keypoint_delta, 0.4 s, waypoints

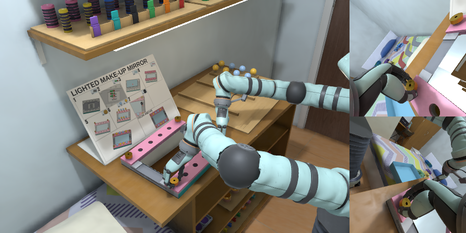R 149 704 894, 0 100 0, -28 0 -96, 20, tips 13 24 104, 18 56 105, 3 58 105. L -32 704 674, 0 100 -1, 78 0 62, 22, tips 13 -23 104, 18 -59 105, 3 -56 105. Base. Camera 754, -3 56 83, 100 5 0

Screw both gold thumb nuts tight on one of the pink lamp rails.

R500500499509499473489499524t501516495i500491497m501493497 L499500500495500472507500528t501491498i499509498m500503499 B500500500
